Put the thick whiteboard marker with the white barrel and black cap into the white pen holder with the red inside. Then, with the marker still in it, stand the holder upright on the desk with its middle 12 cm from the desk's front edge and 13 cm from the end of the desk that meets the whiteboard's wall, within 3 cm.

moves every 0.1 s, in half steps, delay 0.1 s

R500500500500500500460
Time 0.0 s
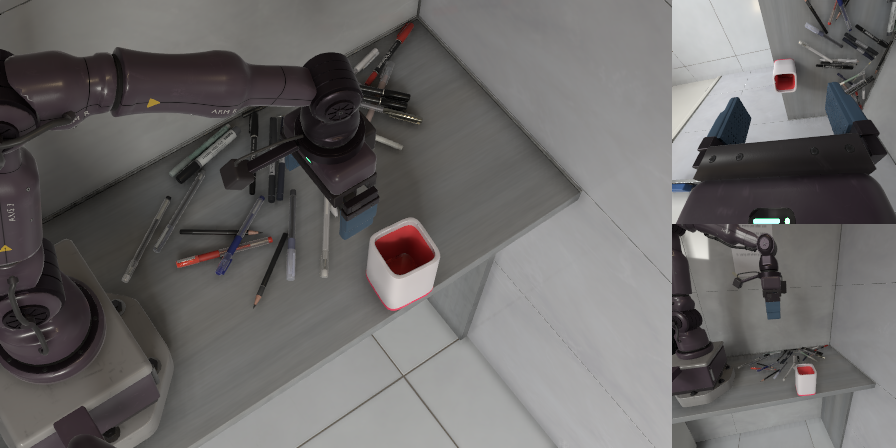C562 R500732383500600500443500582094e432661361

R491508508498500501460
R479518519497498504460
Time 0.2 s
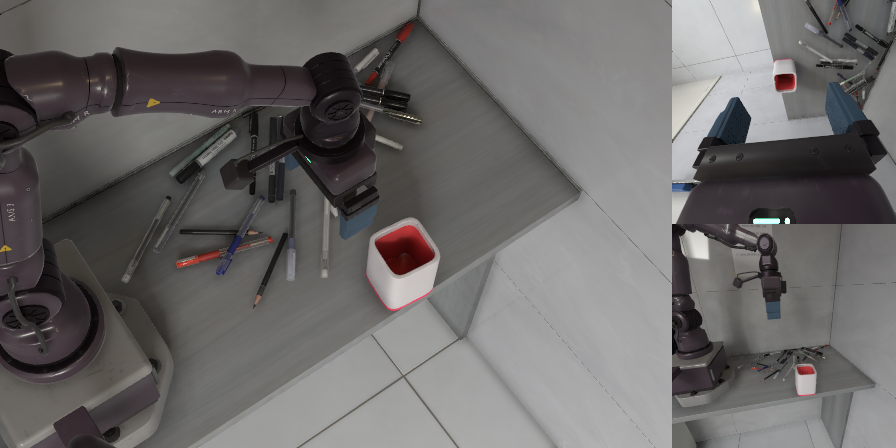C562 R499733384500600500443500582073e432661361

R461532533497494506460
R443546546496492509478
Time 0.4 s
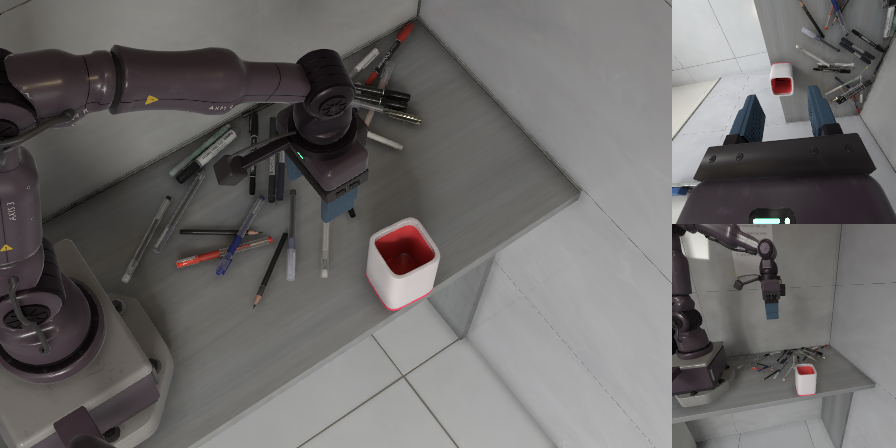C562 R495736387497600498441500581051e431661362

R435552555497494511500
R433554556497494511500
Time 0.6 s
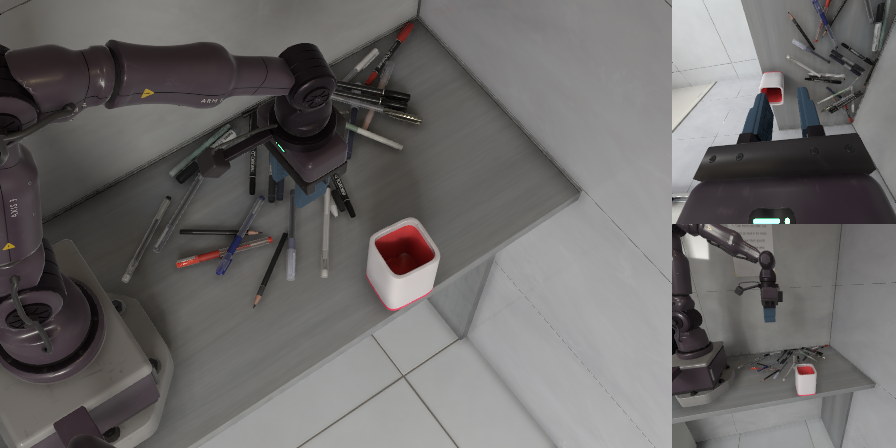C562 R488742393493600497439499579032e432661363

R434556553495492512500
R434558553495492512500
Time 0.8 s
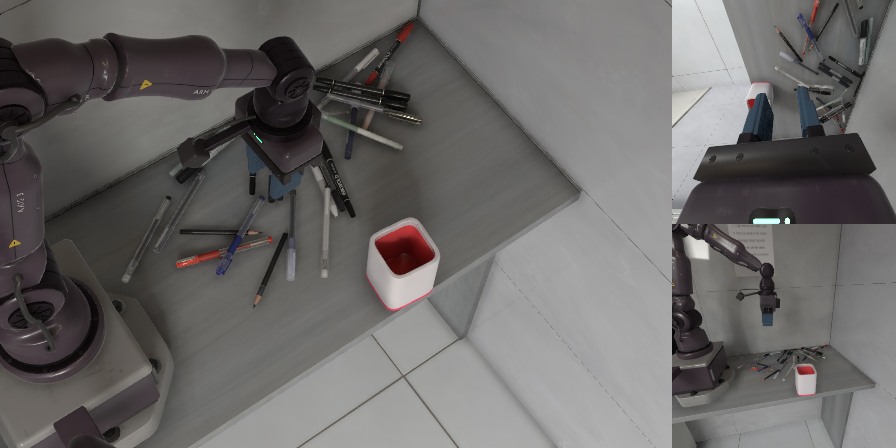C562 R481748399489599495437497577032e433661365

R434560553495492512500
R435560552495492512500
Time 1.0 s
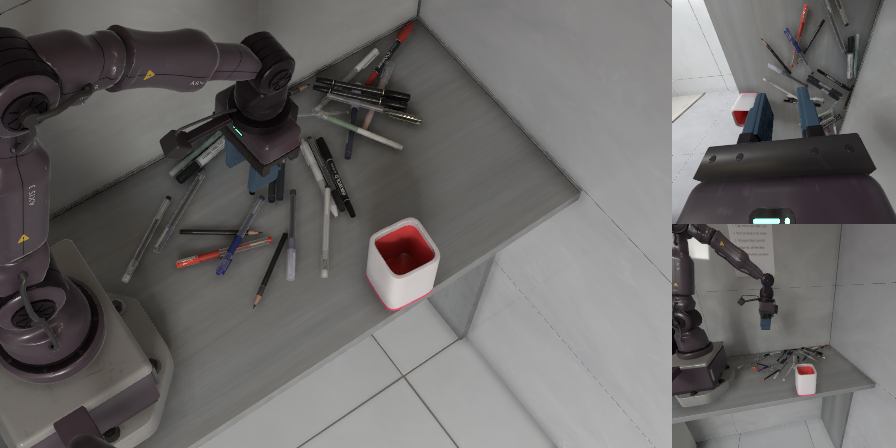C562 R473755405485599492435496576032e436662369

R438562553496492509500
R437564551496492509500
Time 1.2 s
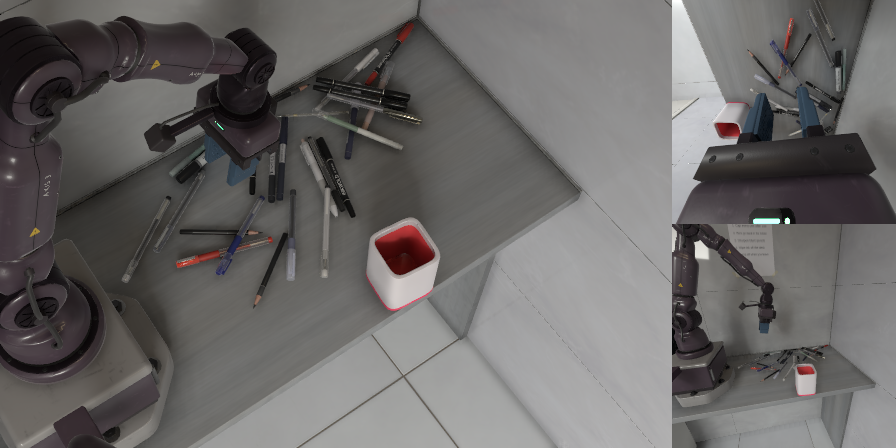C562 R467762411482598490433495574032e440664373

R438566549495492512500
R441568547495494512500
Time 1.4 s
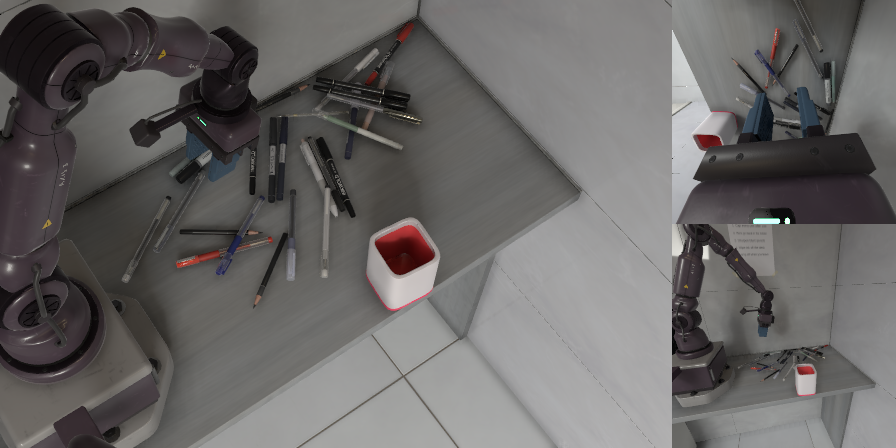C562 R459769417478597487430494572032e444667380

R445572545497494511500
R446574542497492511500
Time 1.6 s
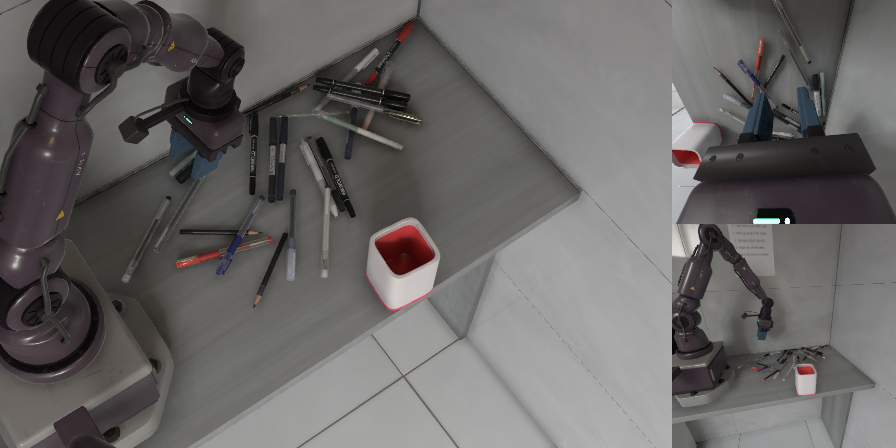C562 R455775420475596485430493571032e446669383

R452576536498494508500
R459576530498496505500
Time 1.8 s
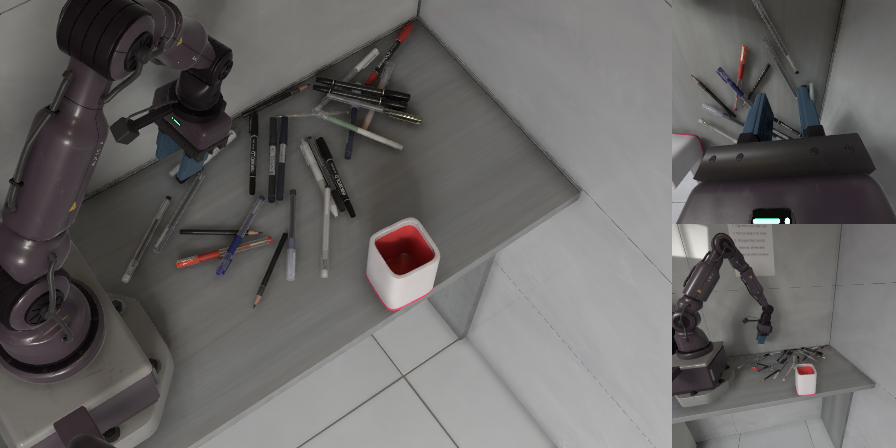C562 R448786426471594483428491568032e451677394

R471568521498496505500
R482556513
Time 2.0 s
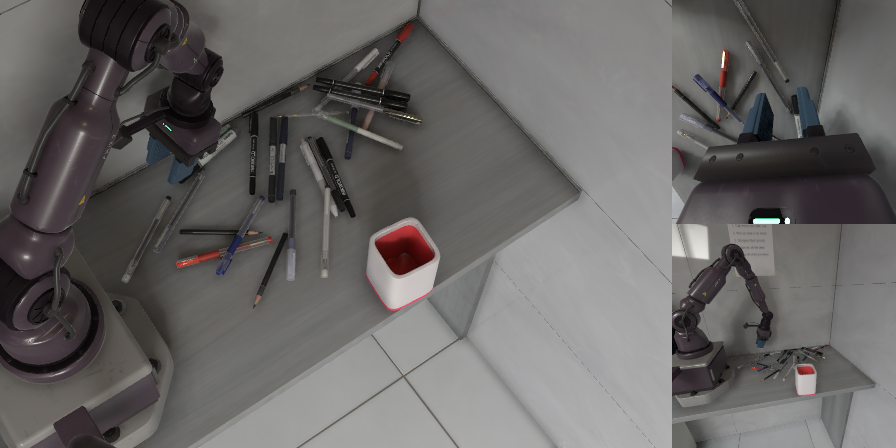C562 R444794428470593481427490567032e453683401

R491542505
R497526504
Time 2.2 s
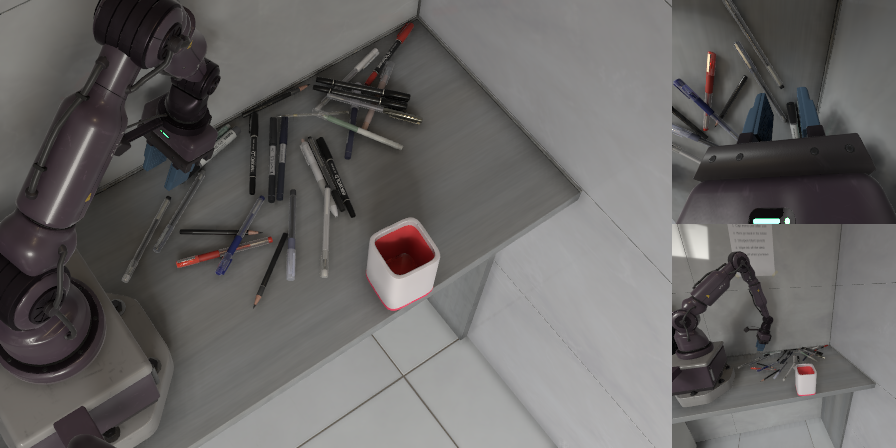C562 R443799429469593481427489567032e454687404

R499514503
hold
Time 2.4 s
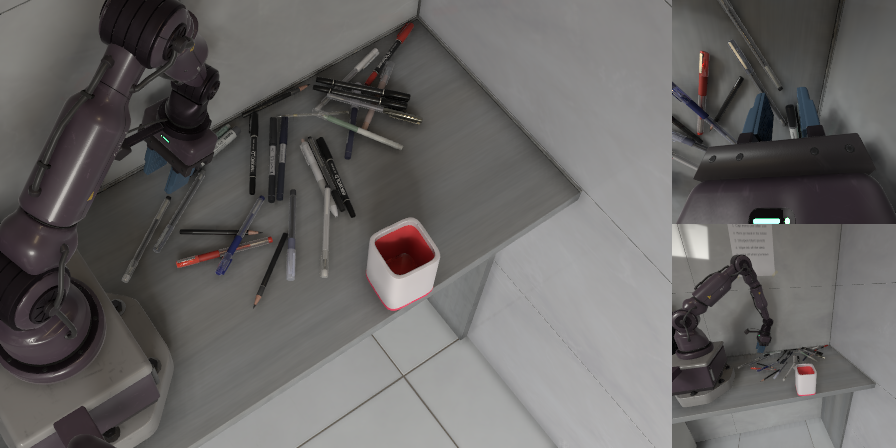C562 R443801429469593481427489567032e455688405

hold
R500500500500500500489
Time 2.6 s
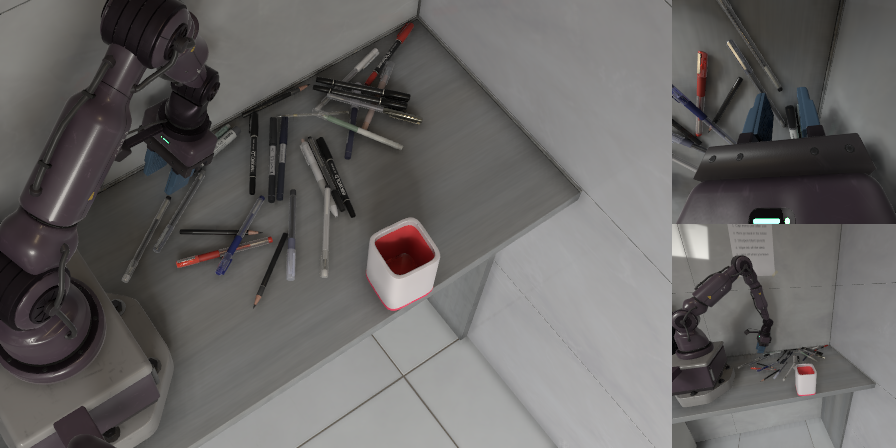C562 R443801429469593481427489567032e455688405

R497510502
R495522503
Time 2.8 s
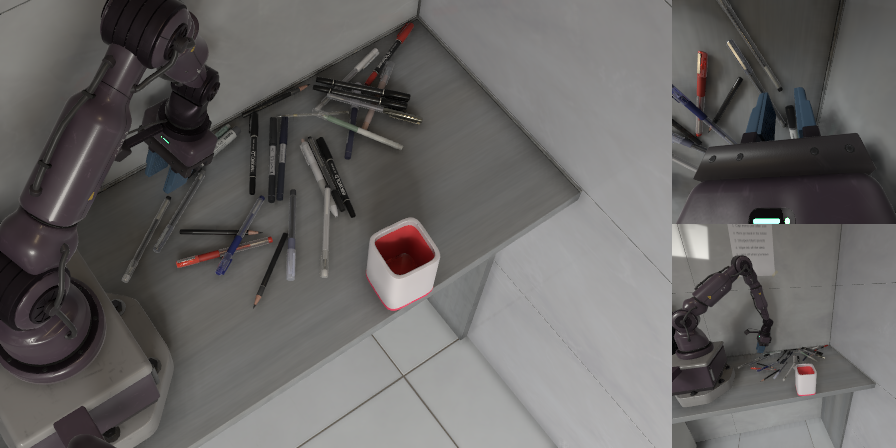C562 R442802430469593481427489567021e455689405

R496532505
R496536505
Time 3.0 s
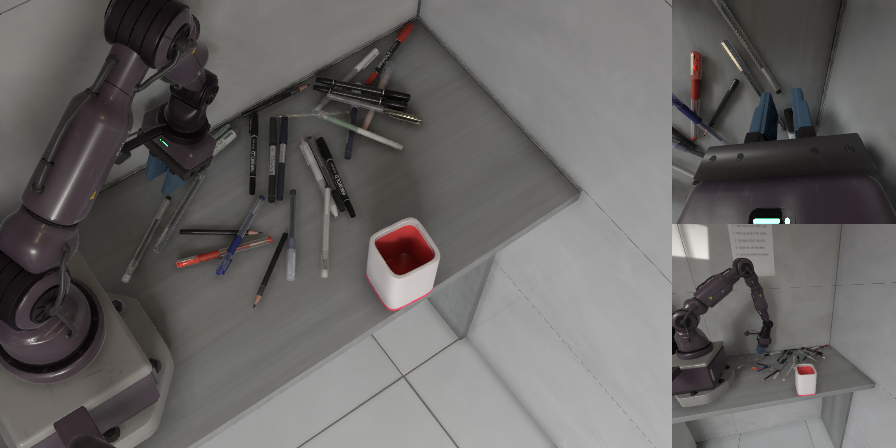C562 R442805430469593481427489567021e456692407

R496532505
R497526504502500499500
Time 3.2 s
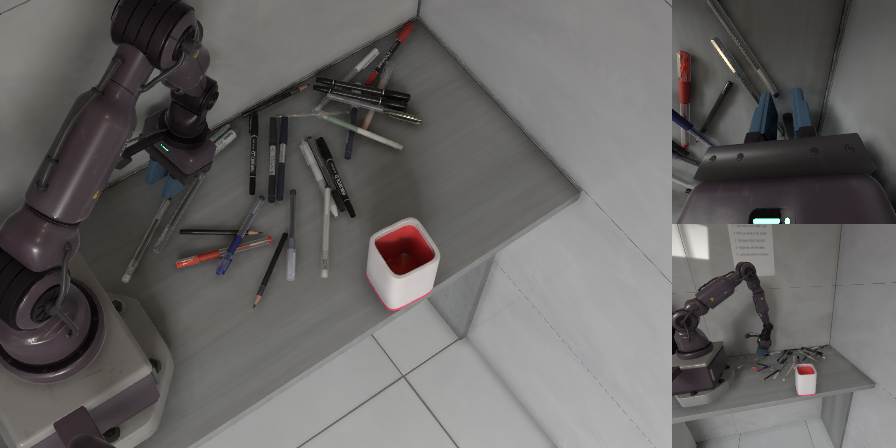C562 R441809430469593481427489567021e456695409

R507516508503500496500
R511508512506500494500
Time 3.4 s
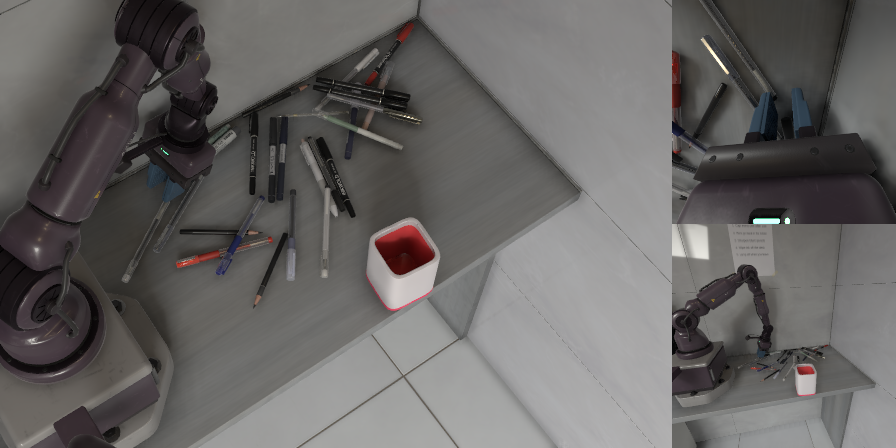C562 R442811431470594482427490567021e456696411

R512504514514502488500
R511504512520504482500
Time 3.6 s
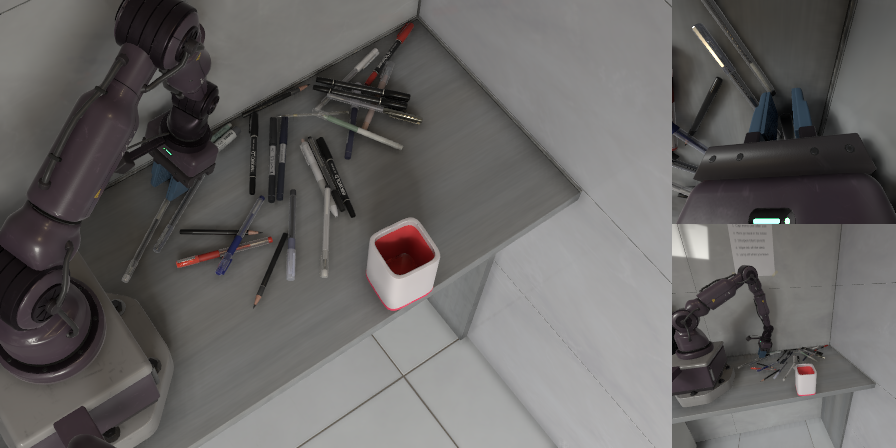C562 R443811432472595485426489567021e456696411

R510504513523504480500
R510506513524504477500
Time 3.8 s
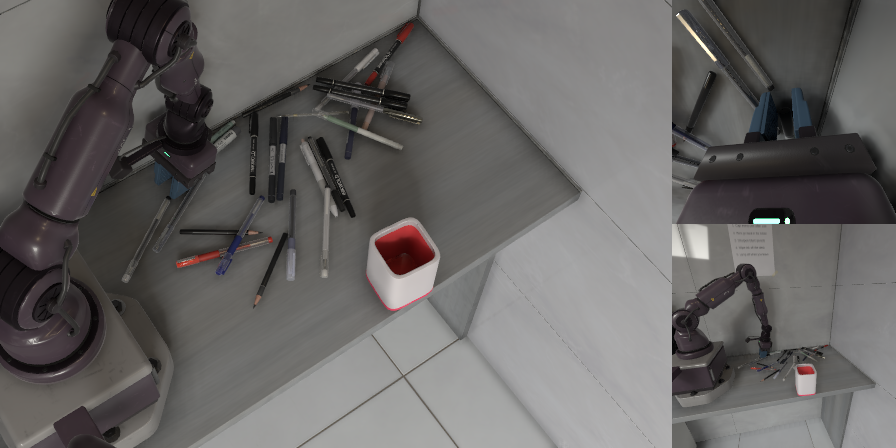C562 R444812434481598495427489567021e453694411

R508504509520502482500
R506502506515502487500
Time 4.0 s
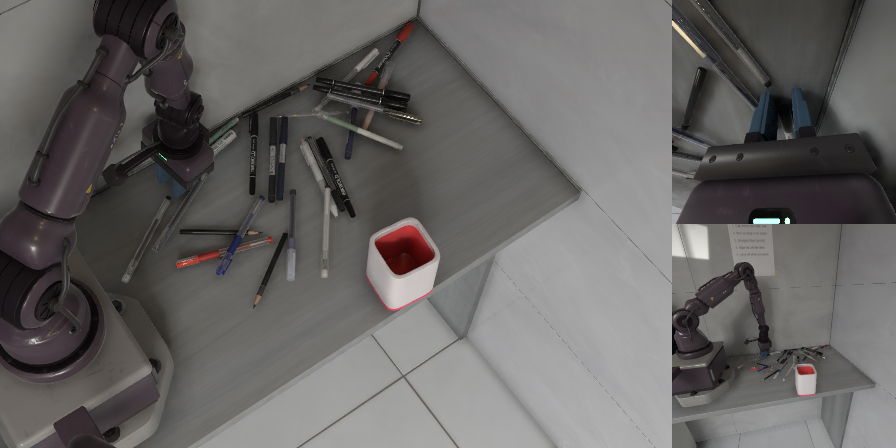C562 R445813435489599503427489567021e450692411

hold
R501500502
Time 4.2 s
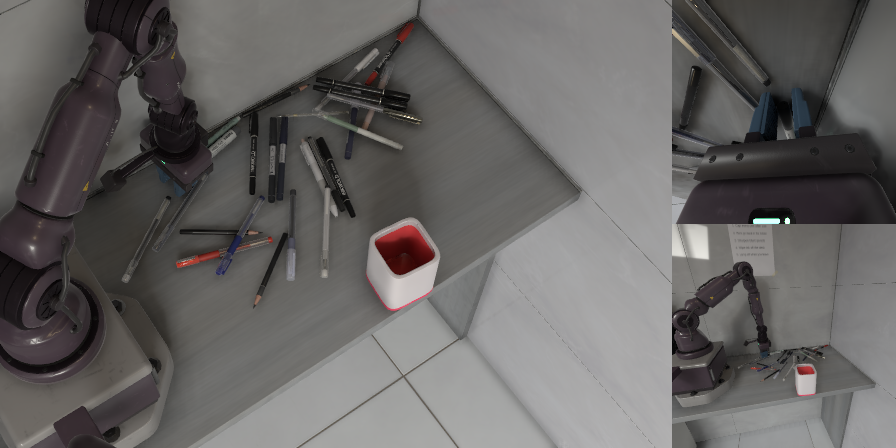C562 R446813436492599507427489567021e449692412

hold
R500500500500500500488
hold
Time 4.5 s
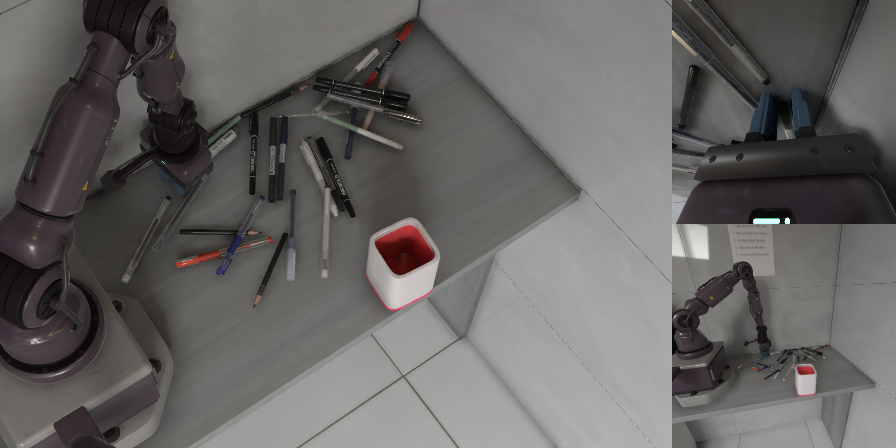C562 R446813436492599507427489567021e449692412

hold
hold
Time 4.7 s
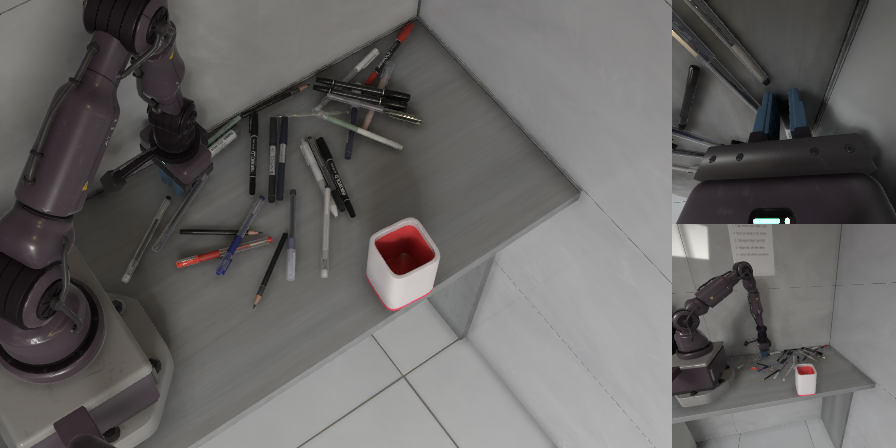C562 R446813436492599507427489567015e449692412

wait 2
R502486499
R505468497497498499500
R513442490493494499500
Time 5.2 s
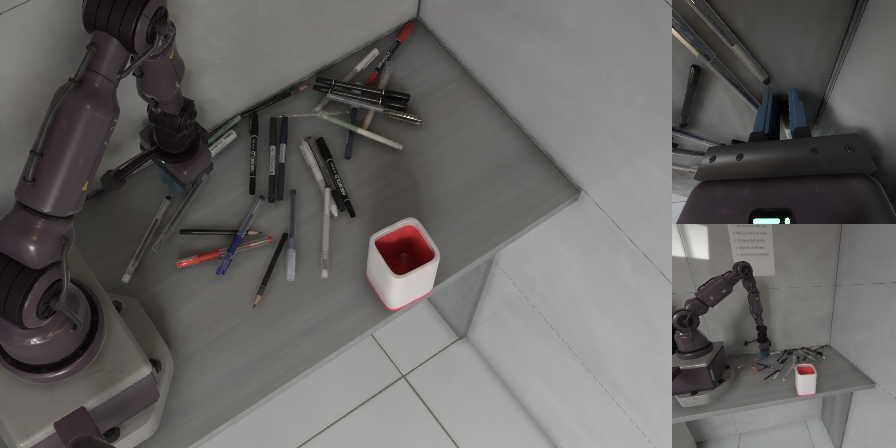C562 R446810436492599507427489567015e448689410

R521420484487488501500
R532410475473478501500
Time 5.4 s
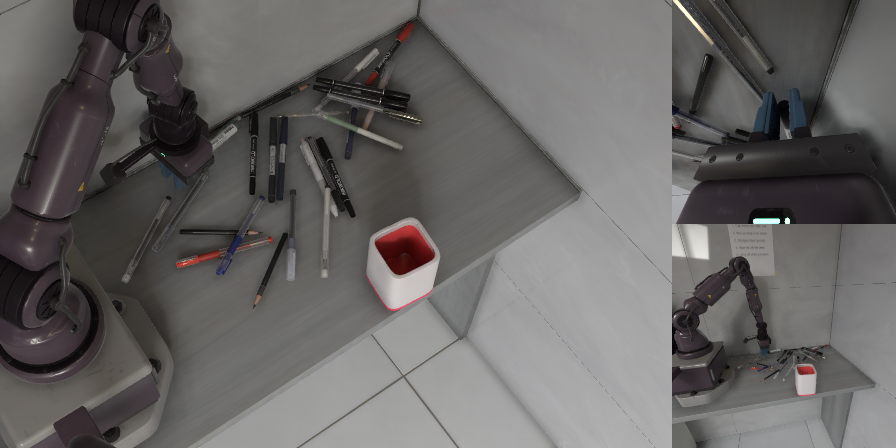C562 R448803434492600503425492565015e447683404

R544408468464470502500
R556410464460466502500
